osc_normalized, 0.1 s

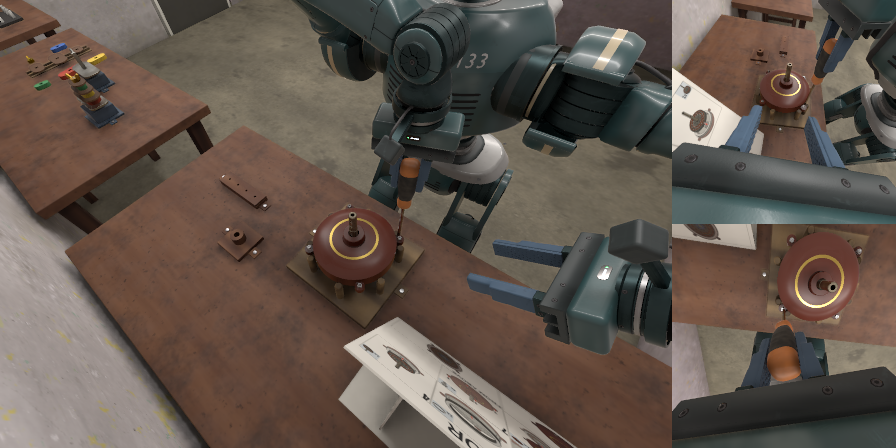R 291 69 248, -1 -1 -100, 35 -94 1, 29. L 369 235 272, -1 -84 -54, -100 6 -7, 54. Base. Camera 604 220 623, -39 -41 -82, -64 77 -8

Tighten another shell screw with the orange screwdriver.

[0.000, -0.002, -0.001, -0.001, 0.005, 0.361, 0.99, 0.000, 0.000, 0.000, 0.000, 0.000, 0.000, 0.01, 0.000, 0.000, 0.000]
